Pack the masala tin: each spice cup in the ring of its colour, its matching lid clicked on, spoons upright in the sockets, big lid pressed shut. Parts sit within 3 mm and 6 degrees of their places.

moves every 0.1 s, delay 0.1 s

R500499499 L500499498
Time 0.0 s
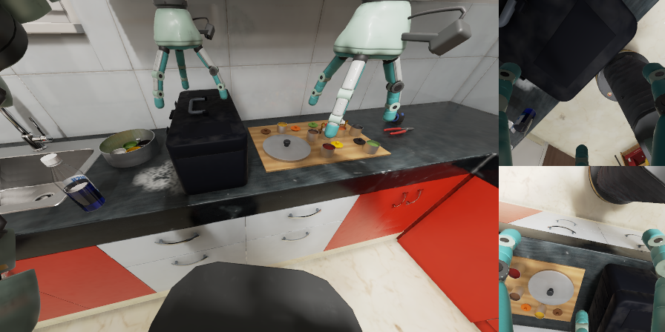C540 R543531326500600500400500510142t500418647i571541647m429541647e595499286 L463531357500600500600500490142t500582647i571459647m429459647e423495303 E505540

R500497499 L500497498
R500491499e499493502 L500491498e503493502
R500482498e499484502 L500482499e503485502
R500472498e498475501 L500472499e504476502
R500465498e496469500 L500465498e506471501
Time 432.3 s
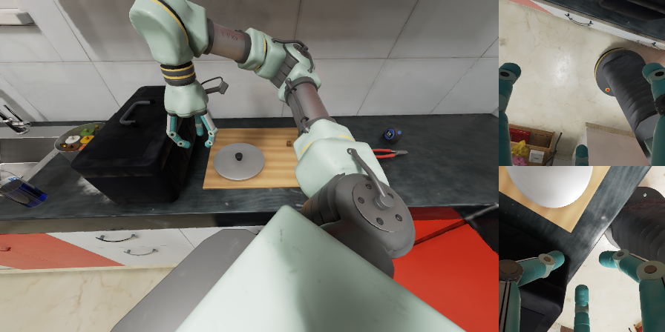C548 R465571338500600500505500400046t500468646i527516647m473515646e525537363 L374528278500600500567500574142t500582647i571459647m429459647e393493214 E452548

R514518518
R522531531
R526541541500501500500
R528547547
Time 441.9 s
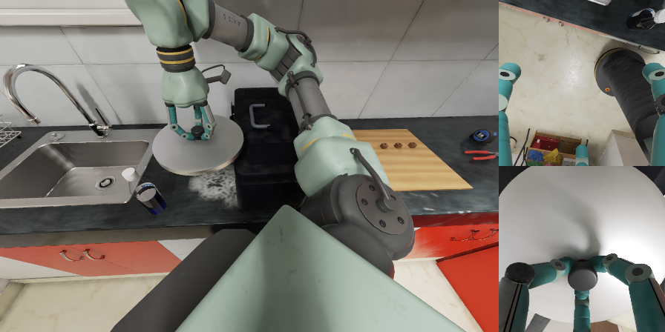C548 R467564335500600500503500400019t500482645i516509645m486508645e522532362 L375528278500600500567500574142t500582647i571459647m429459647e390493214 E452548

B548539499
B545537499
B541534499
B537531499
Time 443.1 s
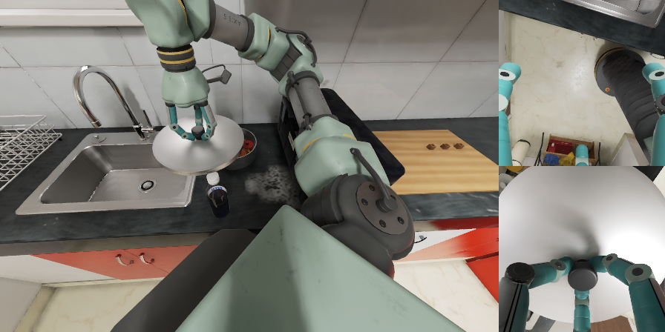C548 R468564335500600500503500400019t500482645i516509645m486508645e526532362 L375528277500600500567500574142t500582647i571459647m429459647e394493213 E452548

hold
hold
hold
hold
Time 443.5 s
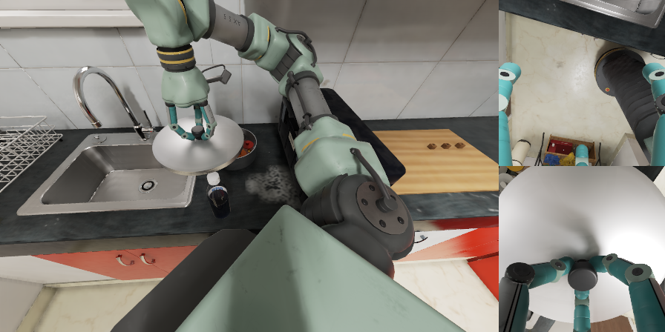C548 R467564335500600500503500400019t500482645i516509645m486508645e525532362 L375528278500600500567500574142t500582647i571459647m429459647e393493213 E452548

hold
hold
R501498498
hold
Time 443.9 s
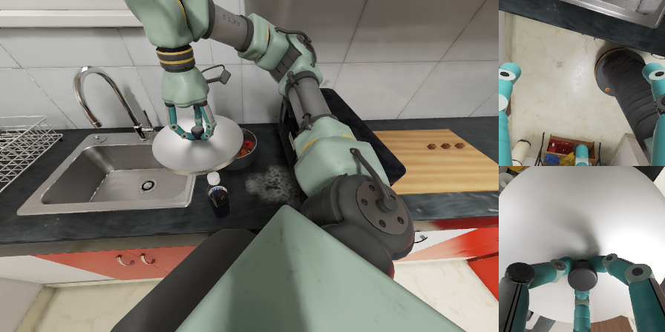C548 R467564335500600500503500400019t500482645i516509645m486508645e525532362 L375528278500600500567500574142t500582647i571459647m429459647e393493213 E452548

hold
hold
R501498501
R502500510
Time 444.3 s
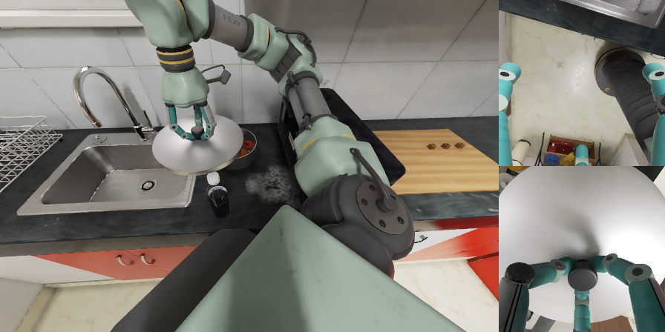C548 R467564335500600500503500400019t500482645i516509645m486508645e525533362 L375528278500600500567500574142t500582647i571459647m429459647e393493213 E452548

R505503523
R508507540
R511510553
R513511562
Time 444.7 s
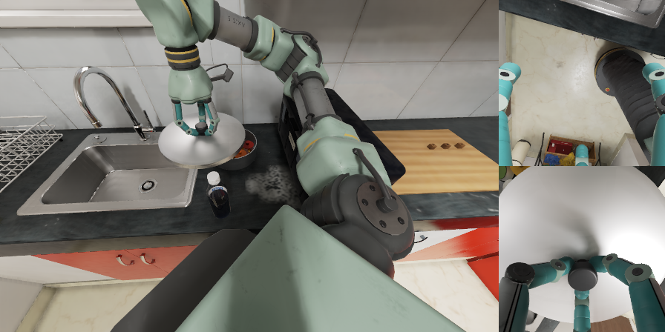C548 R469566345500600500503500400019t500482645i516509645m486508645e532533363 L375528278500600500567500574142t500582647i571459647m429459647e393493213 E452548

R513513565
R514518564501499500500
R514525561
R514535556
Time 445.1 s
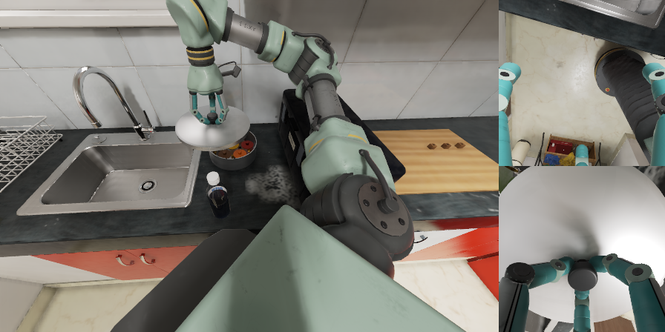C548 R472572365500600500504500400019t500482645i516509645m486508645e539535363 L375528278500600500567500574142t500582647i571459647m429459647e393493213 E452548

R514543550t501521488i475482481m526489483
R513549545
R513552541
R513553538501499500500
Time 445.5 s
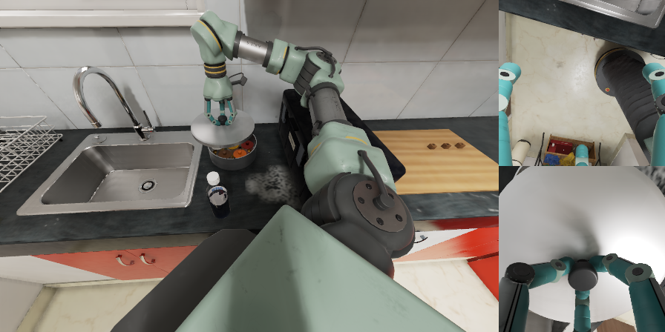C548 R476587380500600500505500400019t500482645i516509645m486509645e543543363 L375528278500600500567500574142t500582647i571459647m429459647e393493213 E452548

R512552536
R510544530
R508533523
R505520513
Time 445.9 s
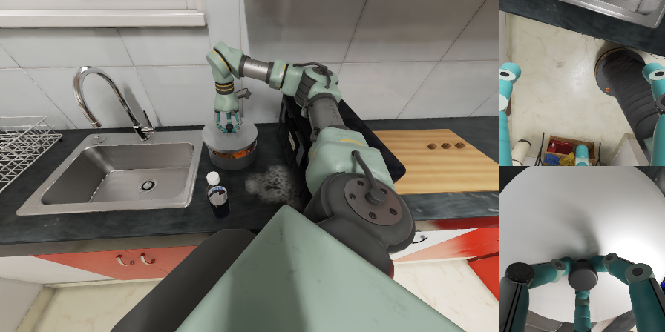C548 R480602391500600500505500400019t500482645i516509645m486509645e544550363 L375528278500600500567500574142t500582647i571459647m429459647e393493213 E452548

R503509506
hold
Rm525488484
hold
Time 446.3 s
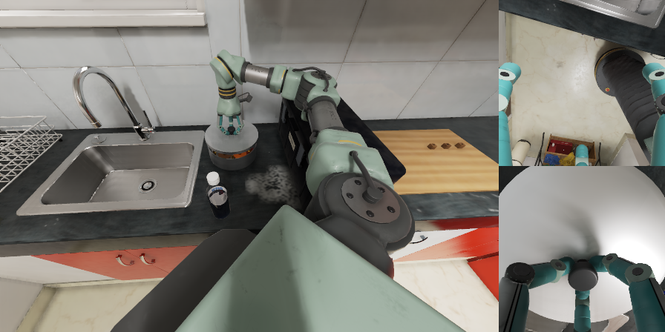C548 R480605393500600500505500400019t500482645i516509645m486509645e545551363 L375528278500600500567500574142t500582647i571459647m429459647e393493213 E452548

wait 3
R499497498
hold
hold
R500497498
hold
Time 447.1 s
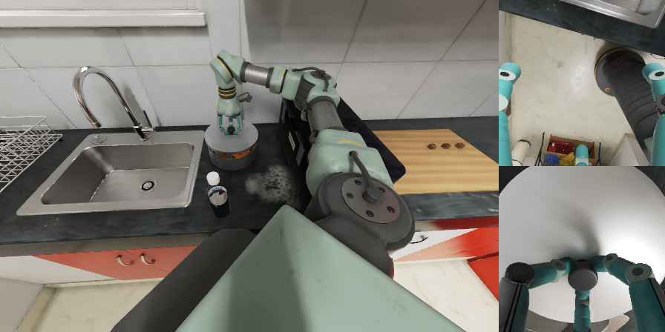C548 R480604393500600500505500400019t500482645i516509645m486509645e544551363 L375528278500600500567500574142t500582647i571459647m429459647e393493213 E452548

hold
R500508498
R500518498
R500523497
R500520498
R500516498
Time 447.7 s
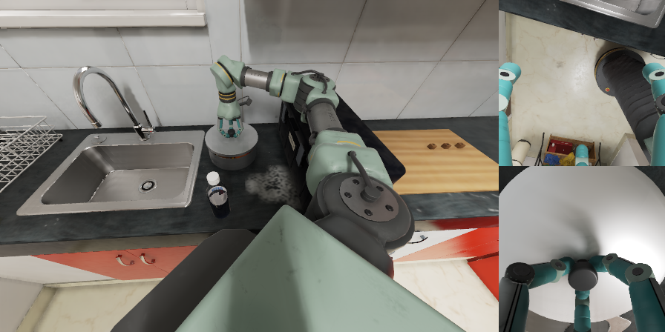C548 R480610393500600500505500400019t500482645i516509645m486509645e545555363 L375528278500600500567500574142t500582647i571459647m429459647e393493213 E452548

R501513498
R501511498
R500511498
R500511498
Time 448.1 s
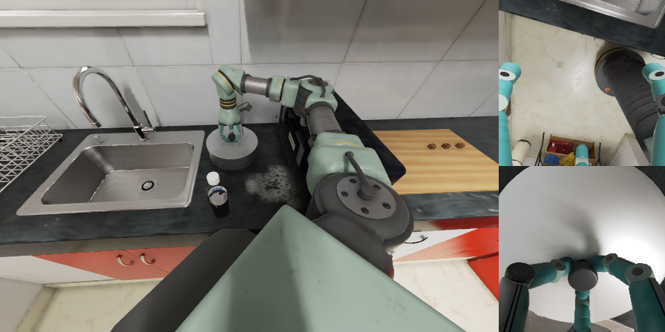C548 R480615393500600500505500400019t500482645i516508645m486509645e545557363 L375528278500600500567500574142t500582647i571459647m429459647e393493213 E452548

R500512498t501521488i474483483m524487485
R500512498
Rt500520489i472485482m525485482
R501508498
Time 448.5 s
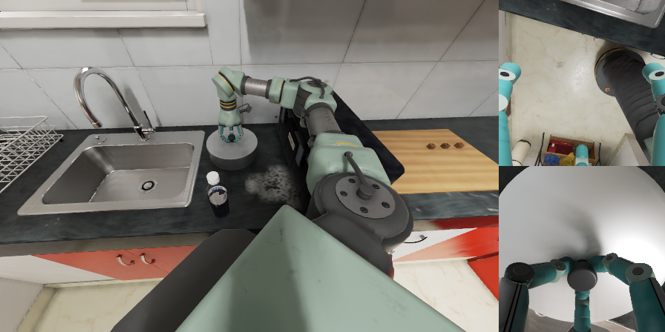C548 R480615394500600501505501400019t500482645i516508645m486509645e544557364 L375528278500600500567500574142t500582647i571459647m429459647e393493214 E452548

R501505498
R501499498
R501494498
R501493498
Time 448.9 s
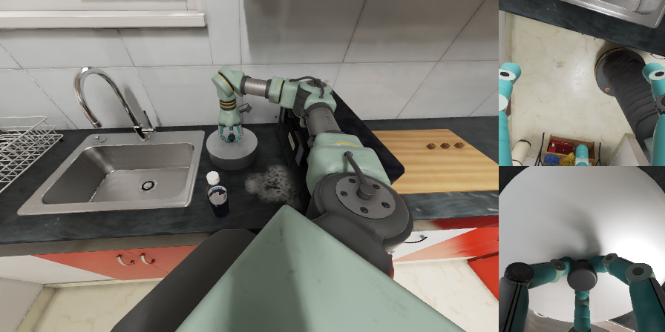C548 R480615393500600500505500400019t500482645i516508645m486508645e544557364 L375528278500600500567500574142t500582647i571459647m429459647e393493214 E452548

hold
hold
hold
hold
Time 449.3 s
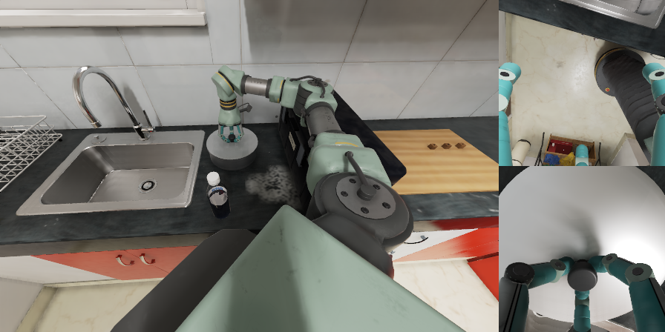C548 R480615392500600500506500400019t500482645i516508645m486508645e545556363 L375528277500600500567500574142t500582647i571459647m429459647e393493212 E452548

hold
R500494498t500515492i479488487m520488487
Rt500505498i492496497m507496497
Rt500499500i501500500m499500500
Rt500498500i502501500m498501500
Rt500498499i502501499m498501499
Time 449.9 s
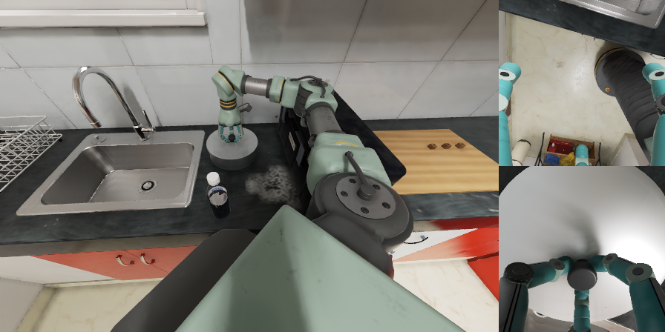C548 R480615392500600500505500400023t500479646i518509646m484509646e545556363 L375528277500600500567500574142t500582647i571459647m429459647e393493212 E452548

Rt500497499i502501499m498502499
Rt500490501i508505500m491506500
Rt500488501i509506500m489506500
Rt500493502m492505501
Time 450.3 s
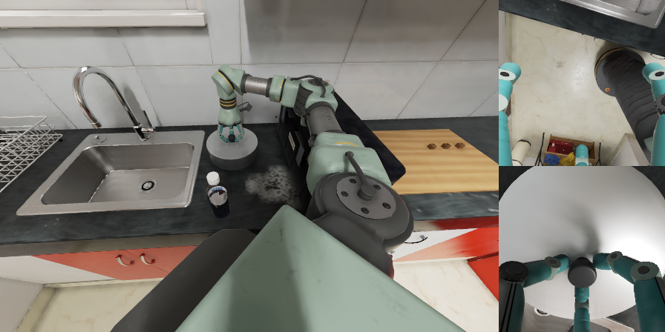C548 R480614393500600501505501400038t500472646i524512646m478513646e545556364 L375528278500600500567500574142t500582647i571459647m429459647e393493213 E452548

Rt500499501i503503501m497502501
R501497498
R501486498i499500500
R501472497
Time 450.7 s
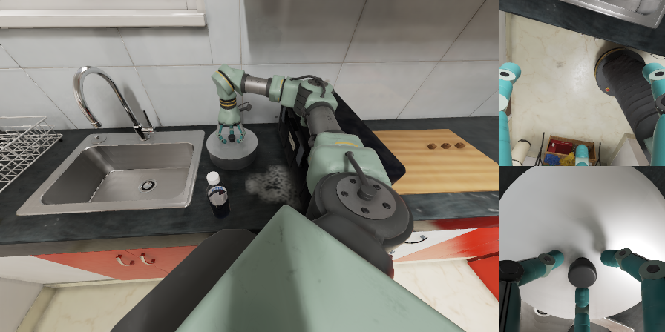C548 R480614393500600500505500400049t500468647i529517647m472516647e545556363 L375528278500600500567500574142t500582647i571459647m429459647e393493213 E452548

R502459494
R505451487
R511452473
R517458460
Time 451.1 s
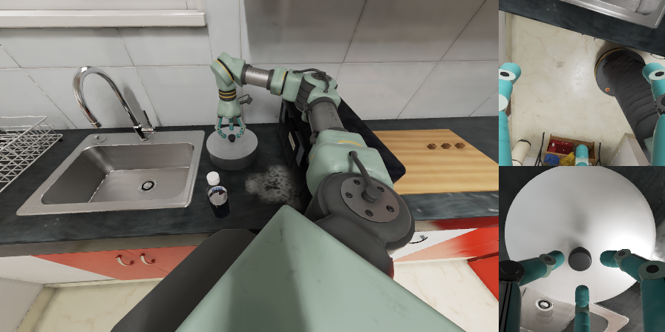C548 R481602391500600501505501400048t500468647i528516646m472516647e547550363 L375528278500600500567500574142t500582647i571459647m429459647e393493213 E452548

R519468456
R517477461
R512486473
R506492485
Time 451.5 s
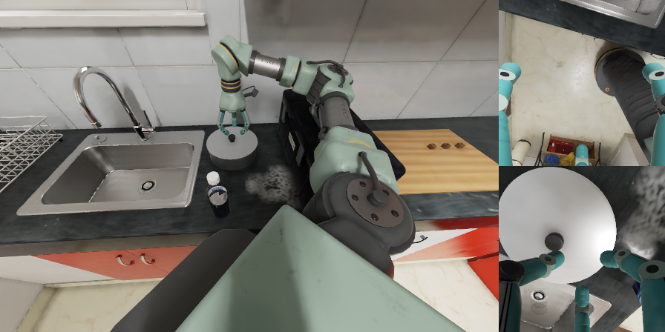C548 R486592379500600501505501400048t500468647i528516646m472516647e554547362 L375528278500600500567500574142t500582647i571459647m429459647e393493213 E452548

hold
hold
hold
hold
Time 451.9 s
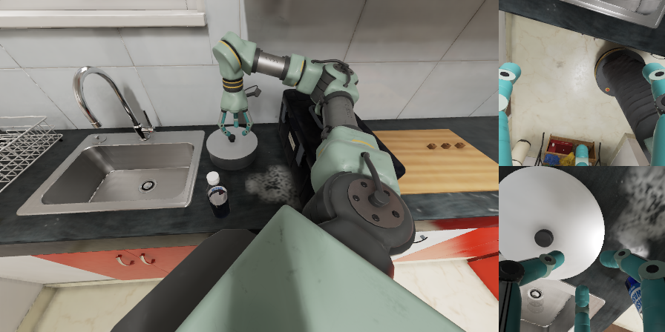C548 R487591377500600500505500400048t500468647i528516646m472516647e555546361 L375528278500600500567500574142t500582647i571459647m429459647e393493213 E452548

hold
hold
hold
hold
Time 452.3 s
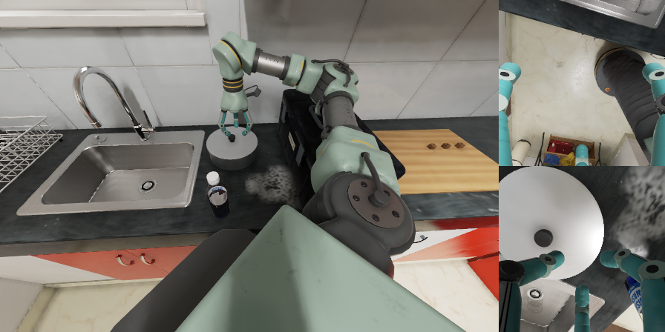C548 R487591377500600500505500400048t500468647i528516646m472516647e555546362 L375528278500600500567500574142t500582647i571459647m429459647e393493213 E452548

hold
hold
hold
hold
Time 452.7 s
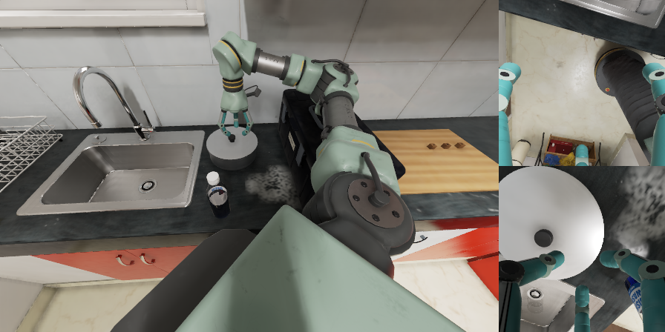C548 R487591377500600500505500400048t500468647i528516646m472516647e555546362 L375528278500600500567500574142t500582647i571459647m429459647e393493213 E452548

done
